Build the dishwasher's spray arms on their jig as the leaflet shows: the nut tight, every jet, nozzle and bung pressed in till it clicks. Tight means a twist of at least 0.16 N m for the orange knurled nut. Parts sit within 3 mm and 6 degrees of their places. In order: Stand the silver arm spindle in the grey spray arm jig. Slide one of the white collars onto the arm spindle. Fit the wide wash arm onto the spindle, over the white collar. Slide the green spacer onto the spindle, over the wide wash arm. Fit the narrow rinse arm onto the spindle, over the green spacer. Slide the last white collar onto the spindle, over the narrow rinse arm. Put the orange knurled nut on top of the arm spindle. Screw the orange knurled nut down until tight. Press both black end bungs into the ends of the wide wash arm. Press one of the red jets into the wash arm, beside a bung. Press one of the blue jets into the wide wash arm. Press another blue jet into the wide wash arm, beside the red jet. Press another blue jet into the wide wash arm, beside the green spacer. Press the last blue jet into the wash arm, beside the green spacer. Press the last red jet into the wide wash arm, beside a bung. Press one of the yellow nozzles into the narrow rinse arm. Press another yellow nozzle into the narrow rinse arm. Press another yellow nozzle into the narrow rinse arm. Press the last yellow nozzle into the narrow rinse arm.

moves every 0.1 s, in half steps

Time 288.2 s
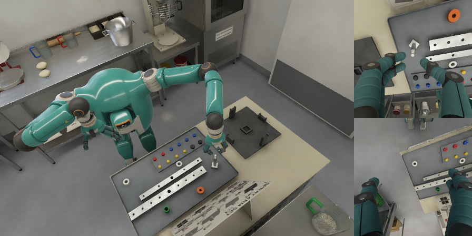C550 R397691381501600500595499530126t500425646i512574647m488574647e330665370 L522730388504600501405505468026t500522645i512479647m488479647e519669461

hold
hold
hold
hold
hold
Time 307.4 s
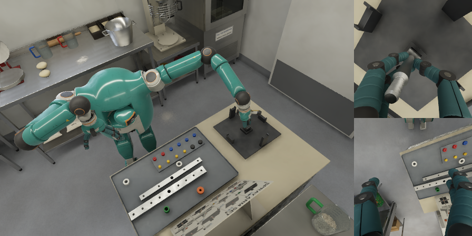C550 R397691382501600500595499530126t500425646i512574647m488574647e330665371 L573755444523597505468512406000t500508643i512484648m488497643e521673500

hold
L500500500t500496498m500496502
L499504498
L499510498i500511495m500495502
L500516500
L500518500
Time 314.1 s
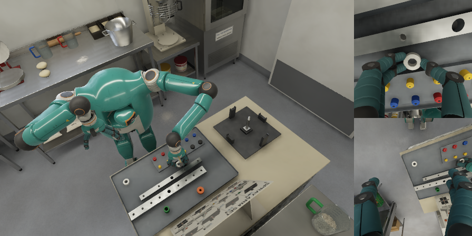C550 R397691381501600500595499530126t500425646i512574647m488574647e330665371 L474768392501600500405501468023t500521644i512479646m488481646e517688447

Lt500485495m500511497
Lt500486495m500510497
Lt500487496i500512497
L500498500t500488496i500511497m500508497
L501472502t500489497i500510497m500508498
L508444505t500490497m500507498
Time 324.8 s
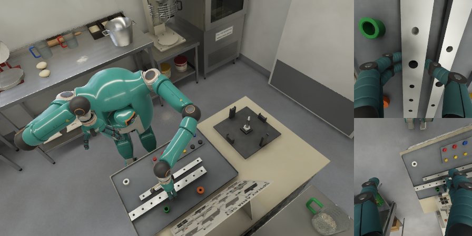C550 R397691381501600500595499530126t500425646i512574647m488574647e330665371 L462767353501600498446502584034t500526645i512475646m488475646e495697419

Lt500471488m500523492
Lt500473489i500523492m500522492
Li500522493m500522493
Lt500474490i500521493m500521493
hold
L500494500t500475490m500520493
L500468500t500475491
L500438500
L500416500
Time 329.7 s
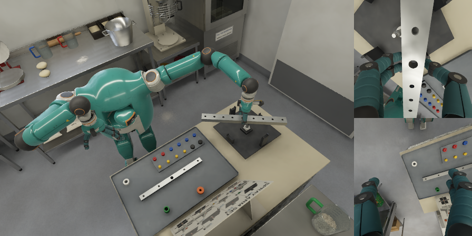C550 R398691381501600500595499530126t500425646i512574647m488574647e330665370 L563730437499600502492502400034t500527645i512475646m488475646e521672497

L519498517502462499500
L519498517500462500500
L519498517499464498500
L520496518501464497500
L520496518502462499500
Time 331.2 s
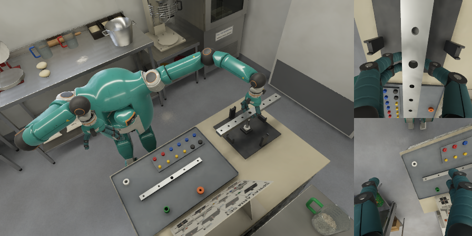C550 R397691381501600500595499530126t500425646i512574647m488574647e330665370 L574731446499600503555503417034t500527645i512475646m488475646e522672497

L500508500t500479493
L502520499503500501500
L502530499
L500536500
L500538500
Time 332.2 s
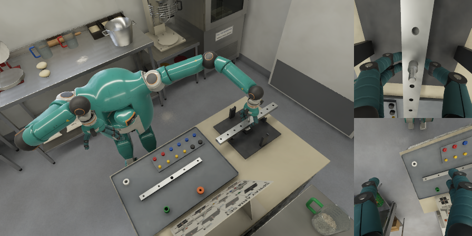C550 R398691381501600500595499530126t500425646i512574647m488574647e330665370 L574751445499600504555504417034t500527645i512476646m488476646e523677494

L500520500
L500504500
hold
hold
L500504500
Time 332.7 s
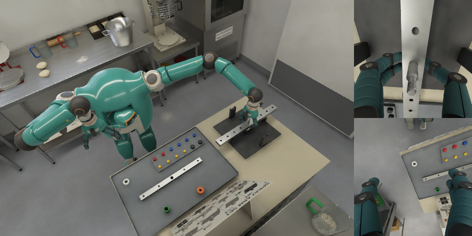C550 R397691381501600500595499530126t500425646i512574647m488574647e330665370 L574754445499600504555504417034t500527645i512476646m488476646e523677494

L500510500
L498512501
L498512501
hold
L499500498
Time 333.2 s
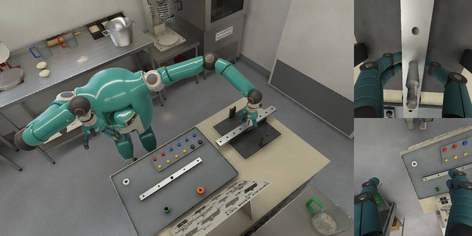C550 R397691381501600500595499530126t500425646i512574647m488574647e330665370 L574757446499600504555504417034t500527645i512476646m488476646e524678493

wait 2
L500500500t500488497i500510498m500509498
Lt500499500i500501500m500501500
Lt500501500i500499500m500499500
L500496500t500502500i500498500m500498500
L500470500t500503500i500497500m500497500
L500438500t500504500i500496500m500496500
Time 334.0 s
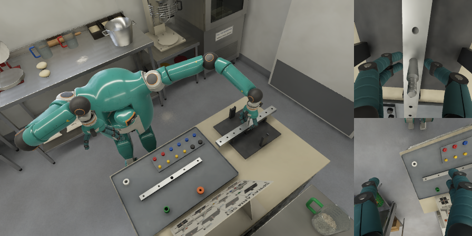C550 R398691381501600500595499530126t500425646i512574647m488574647e330665370 L574753445499600504555504417041t500530645i512472647m488472646e523677494

L500414500t500503500i500496500m500496500
L498404497i500497500m500497500
L482412481i500498500m500498500
L462432464
L444466445i500499500m500499500
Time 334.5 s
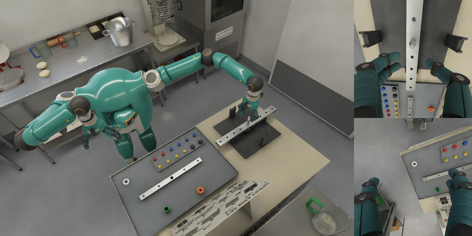C550 R397691381501600500595499530126t500425646i512574647m488574647e330665370 L568731440499600504555504417047t500533645i512469647m488469646e522673496

L431496431
L426512426
L424516427498500501500
L424518427
L424518427
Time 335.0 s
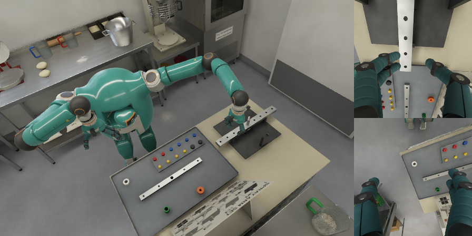C550 R397691381501600500595499530126t500425646i512574647m488574647e330665370 L548734420499600504555503417047t500533645i512468647m488468646e523675489

L427518427499500503500e505510453
L427518427
L426516426
L424518427
L424516427
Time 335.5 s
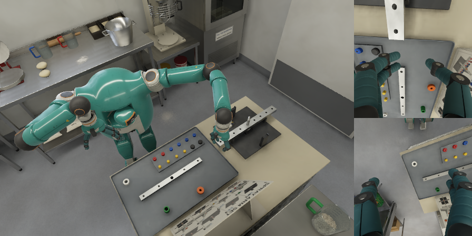C550 R397691381501600500595499530126t500425646i512574647m488574647e330665371 L527739400498600504555504417047t500533645i512468647m488468646e524679474

L425516428
L427516427
L427516427497500499500
L425518428e478512427
L425518428e471510424
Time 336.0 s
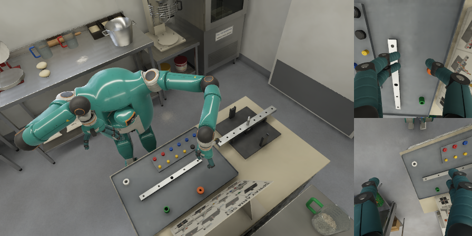C550 R397691381501600500595499530126t500425646i512574647m488574647e330665371 L507744380499600503555503417047t500533645i512468647m488468646e520684454

L427518427
L427516427
L425518428
L425516428
L427516427
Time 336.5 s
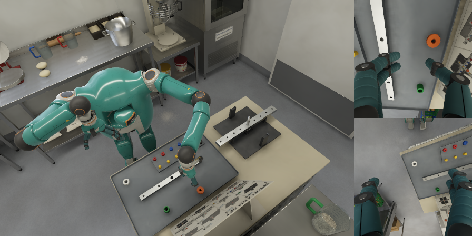C550 R397691381501600500595499530126t500425646i512574647m488574647e330665371 L486749359499600503555503417047t500533645i512468647m488468646e507689432

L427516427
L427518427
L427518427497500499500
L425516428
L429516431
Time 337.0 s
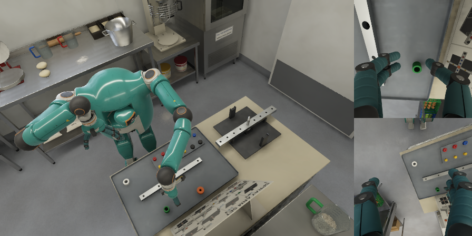C550 R397691381501600500595499530126t500425646i512574647m488574647e330665371 L466753339498600503555503417047t500533645i512468647m488468646e485693412

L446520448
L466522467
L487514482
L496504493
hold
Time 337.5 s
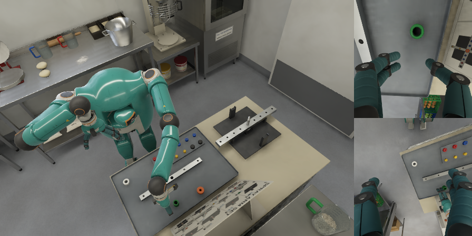C550 R397691381501600500595499530126t500425646i512574647m488574647e330665371 L459757333499600502555502417047t500533645i512468647m488468646e469695406

hold
L513488506t500498500i500502500m500501500
L524478513t500495500i500505500m500505500
L541486522
L553506527t500496500i500504500m500505500
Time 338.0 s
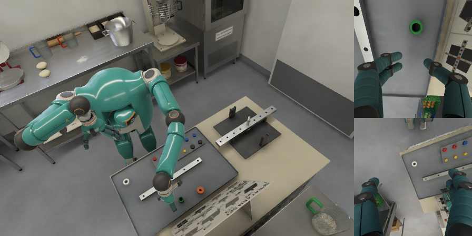C550 R397691381501600500595499530126t500425646i512574647m488574647e330665371 L466754336499600502555502417039t500528645i512472647m488472646e476693408

L546518522t500493498i500506499m500505499
L527518514t500499500i500501500m500501500
L510512506
hold
L500500500
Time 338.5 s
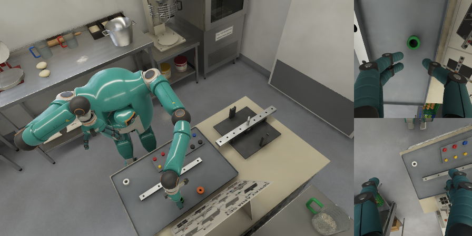C550 R397691381501600500595499530126t500425646i512574647m488574647e330665371 L471757339499600502555502417035t500527645i512474646m488474646e483695411

hold
L503502501
L514508508
L525514515
L529516518
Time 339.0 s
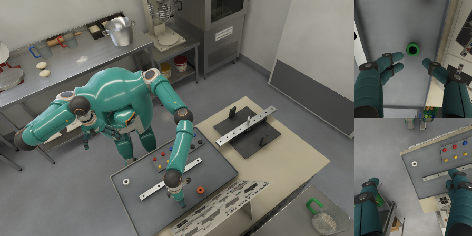C550 R397691381501600500595499530126t500425646i512574647m488574647e330665371 L475760341499600502555502417035t500527645i512474646m488474646e486696413

L524516516
L512520509
L504524502
L500524500
L500518500
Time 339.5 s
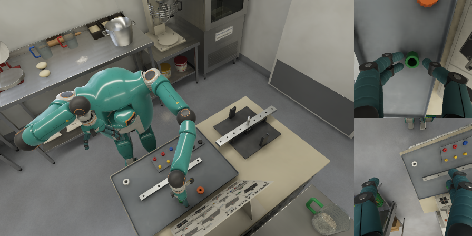C550 R397691381501600500595499530126t500425646i512574647m488574647e330665371 L477765343499600502555502417035t500527645i512474646m488474646e489699415

L500510500
hold
hold
Lt500496500i500504500m500504500
Lt500495500i500505500
Lm500504500
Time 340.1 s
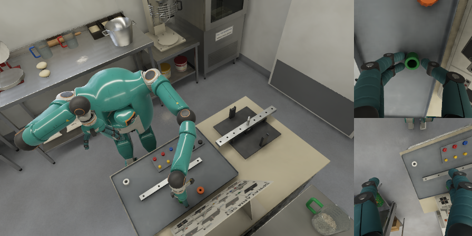C550 R397691381501600500595499530126t500425646i512574647m488574647e330665371 L477766343499600502555502417028t500523645i512478647m488477646e489699415

Lt500495500i500505500m500504500
Lt500495500i500505500m500504500
Lm500504500
Lt500496499i500503499m500502499
Lt500488495i500509496m500508497
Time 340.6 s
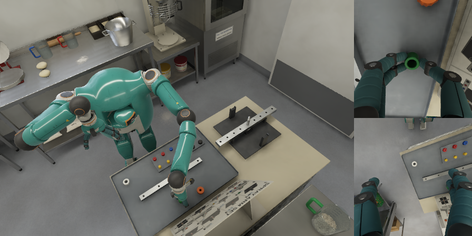C550 R397691381501600500595499530126t500425646i512574647m488574647e330665371 L477766343499600502555502417020t500519645i512481647m488481646e489699415

Lt500481491i500515494m500513495
Lt500485493i500512495m500511496
Lt500487495i500511497
Lt500487495i500512496m500512496
Lt500486494i500513496
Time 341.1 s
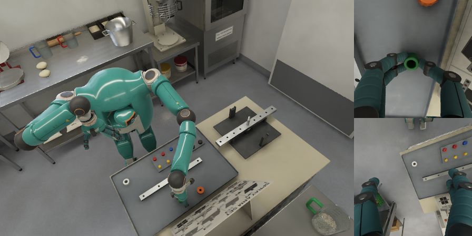C550 R397691381501600500595499530126t500425646i512574647m488574647e330665371 L477766343499600502555502417017t500517644i512483646m488482646e489699415

L500496500
L501470502
L507442508
L528436528t500487495i500511496m500511497
L550448552
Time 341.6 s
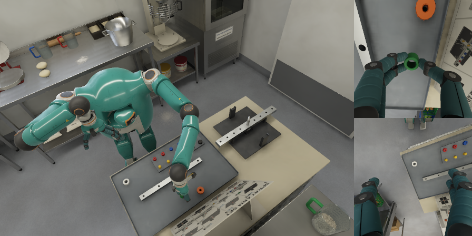C550 R397691381501600500595499530126t500425646i512574647m488574647e330665371 L481755347499600502555502417017t500517644i512483646m488483646e493694418

L566462568
L570472575
L571478576
L572480574503500501500t500488496i500510497m500509497
L572480574t500489496i500509497
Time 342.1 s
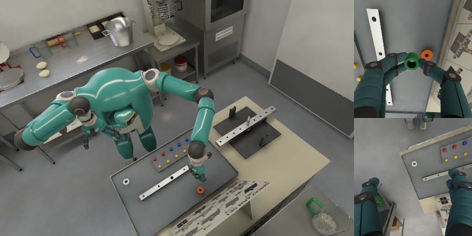C550 R397691381501600500595499530126t500425646i512574647m488574647e330665371 L501748367499600502555502417017t500517645i512483646m488483646e512688438

L570480575
L573478575t500489496m500508497
L573478575
L573478575t500490496i500508497
L573480575
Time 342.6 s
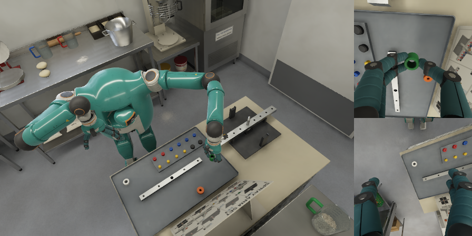C550 R397691381501600500595499530126t500425646i512574647m488574647e330665371 L521741388499600502555502417017t500517645i512483646m488483646e522683459

L572480574
L573480575
L573478575
L571478576
L571478576
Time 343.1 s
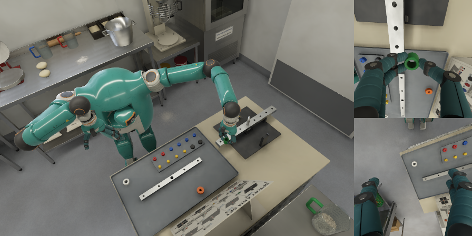C550 R397691381501600500595499530126t500425646i512574647m488574647e330665371 L540736409499600502555503417017t500517645i512483646m488483646e524678479

L572480574
L573480575
L573478575
L573478575
L573480575
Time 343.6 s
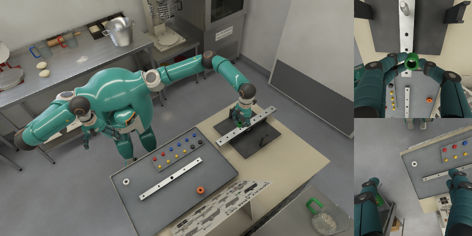C550 R397691381501600500595499530126t500425646i512574647m488574647e330665371 L560730430498600502555503417017t500517645i512483646m488483646e523674492

L573486575
L568492571
L554502556
L536510537501500497500
L518508519
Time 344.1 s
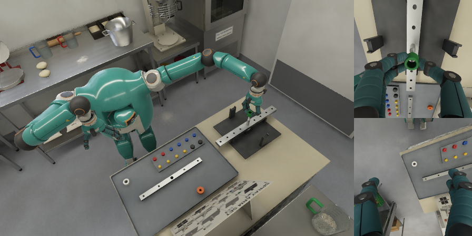C550 R397691381501600500595499530126t500425646i512574647m488574647e330665371 L574729445499600502555503417017t500517645i512483646m488483646e522673496

hold
hold
hold
L499510498497500499500
L500522500496500500500
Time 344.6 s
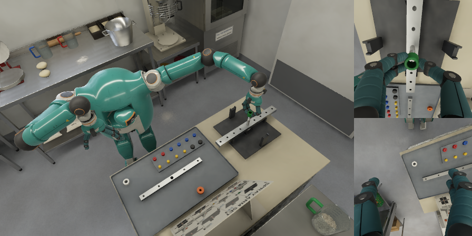C550 R397691381501600500595499530126t500425646i512574647m488574647e330665371 L574731445499600501555501417017t500517645i512483646m488483646e522673496

L500532500
L499536498
L499538498
L500540500
L500546500
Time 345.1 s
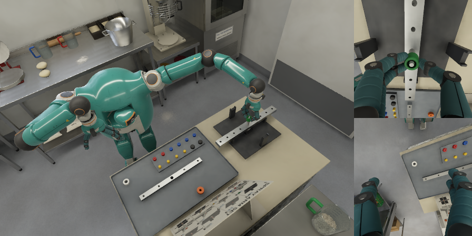C550 R397691381501600500595499530126t500425646i512574647m488574647e330665371 L574741445499600501555501417017t500517645i512483646m488483646e522674497

L501550502
L501544502
L500536500
L500520500
L500506500
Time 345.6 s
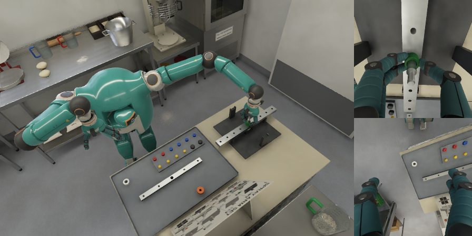C550 R397691381501600500595499530126t500425646i512574647m488574647e330665371 L575750445499600501555501417017t500517645i512483646m488483646e523677495

hold
hold
L500500500t500495498i500504499m500504499
Lt500499500i500501500m500501500
Lt500501500i500498500m500498500
L500494500t500502500i500497500m500497500
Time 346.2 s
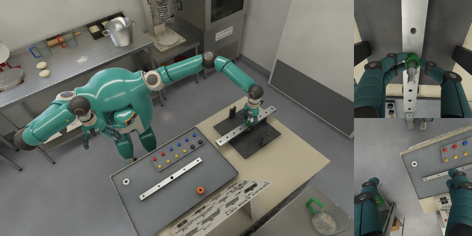C550 R397691381501600500595499530126t500425646i512574647m488574647e330665371 L575750445499600501555501417020t500519645i512482646m488481646e523677496

L500468500t500503500i500496500m500496500
L499440498t500509500i500492500m500492500
L492416495i500492500
L481412488
L454440469t500503500
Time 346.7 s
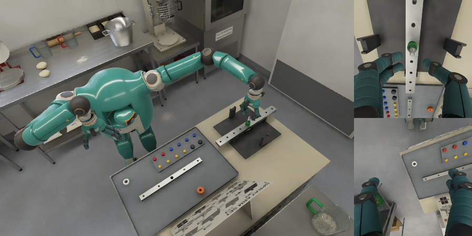C550 R397691382501600500595499530126t500425646i512574647m488574647e330665371 L571732443499600500555501417038t500528645i512473646m488473646e522673497

L426478451
L412502443m500499500
L412514443
L412522443499500503500
L412524443
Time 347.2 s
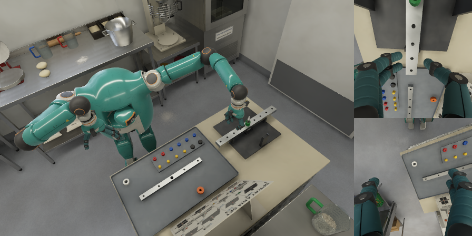C550 R397691381501600500595499530126t500425646i512574647m488574647e330665371 L548734428499600501555501417039t500529645i512472646m488472646e521672497

L412524443
L412522443
L412522443
L414522442
L414522442e507518445
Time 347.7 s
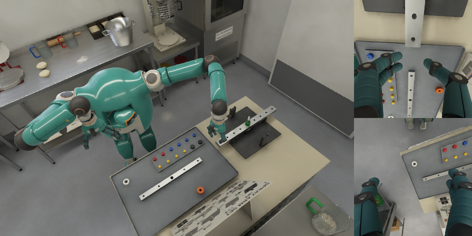C550 R397691381501600500595499530126t500425646i512574647m488574647e330665371 L524741412499600501555501417039t500529645i512472646m488472646e524678487

L413522444501500502500
L413522444
L412524443
L412522443
L413522444
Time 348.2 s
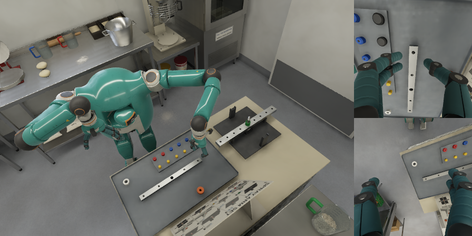C550 R397691381501600500595499530126t500425646i512574647m488574647e330665371 L500747396499600501555502417039t500529645i512472646m488472646e524685468

L413524444
L412522443500500500500
L412522443
L413522444
L413522444e456518419
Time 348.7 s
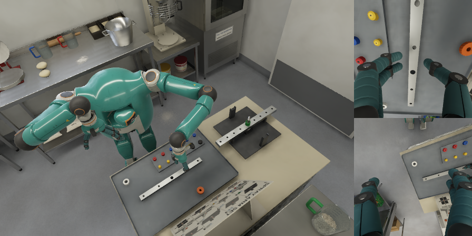C550 R397691381501600500595499530126t500425646i512574647m488574647e330665371 L476753380499600502555502417039t500529645i512472646m488472646e517693445

L417524447500500500500e454516423
L439526460
L462528476
L482514490
L495506499
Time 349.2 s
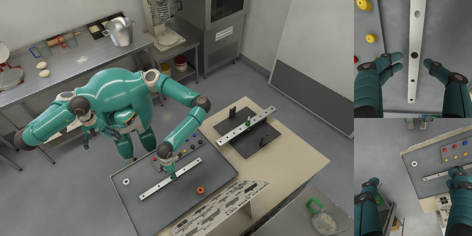C550 R397691381501600500595499530126t500425646i512574647m488574647e330665370 L464759373499600502556502417039t500529645i512472646m488472646e508697432

hold
hold
L502516496
L504530495
L503534498
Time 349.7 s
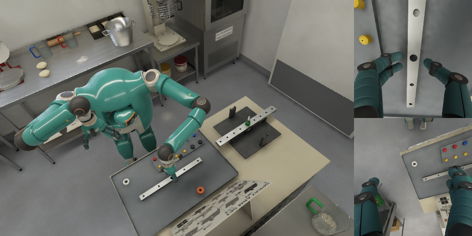C550 R397691381501600500595499530126t500425646i512574647m488574647e330665370 L465763372499600502555502417039t500529645i512472646m488472646e508699432

L502528499
L500524500
L500518500
L500510500
hold
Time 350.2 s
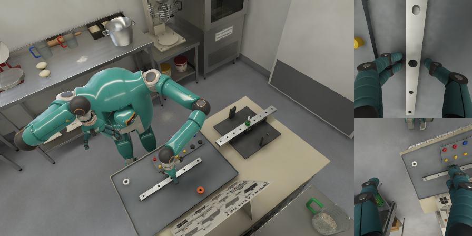C550 R397691381501600500595499530126t500425646i512574647m488574647e330665370 L465768372499600502555502417039t500529645i512472646m488472646e508702432

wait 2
Lt500492500i500508500m500508500
Lt500497500i500502500m500501500
Lt500486496i500510498m500510498
Lt500495500i500504500m500504500
hold
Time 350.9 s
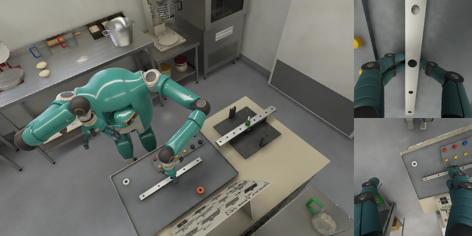C550 R397691381501600500595499530126t500425646i512574647m488574647e330665370 L465768372499600501555502417024t500520645i512479646m488479646e508702432

Lt500499500m500501500
Lt500485493i500512496m500511496
Lt500473486i500521492m500521492
Lt500470484i500524490m500523490
Li500525489m500524490
Lm500525490
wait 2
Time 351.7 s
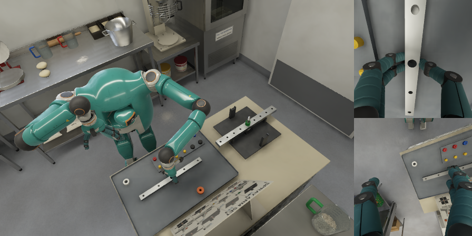C550 R397691381501600500595499530126t500425646i512574647m488574647e330665370 L465768372499600502555502417019t500517643i512481646m488481645e508702432

L500470500
L500440500
L499420498500500500500
L500418500
L500414500
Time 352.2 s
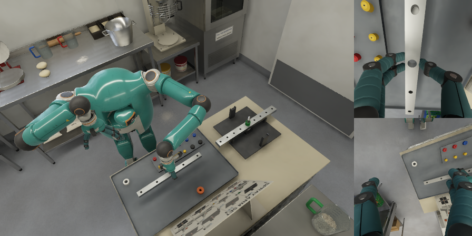C550 R397691381501600500595499530126t500425646i512574647m488574647e330665370 L465753372499600502555502417019t500517644i512481646m488481646e508694432

L501414502
L509414507500504500500
L520420514500508500500
L546446531500518500500
L570472547500530500500
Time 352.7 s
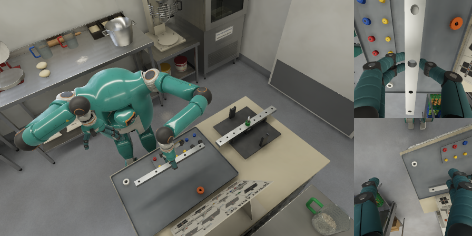C550 R397691381501600500595499530126t500425646i512574647m488574647e330665370 L470732375499600501549501413019t500517644i512481646m488481646e511684436

L584490555502534499500
L587496556500534500500
L585500557500536500500
L585500557500536500500e528486583
L585500557500536500500e522480584
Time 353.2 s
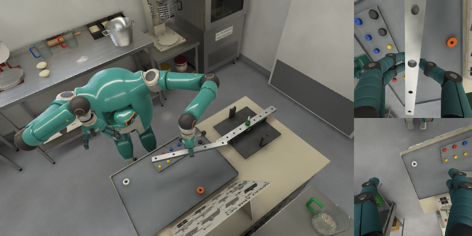C550 R397691381501600500595499530126t500425646i512574647m488574647e330665371 L493731391499600501518501402019t500517644i512481646m488481646e521682458

L588498557501534497500
L586502558501534497500
L585498557500536500500
L585498557500536500500
L587498556499536498500
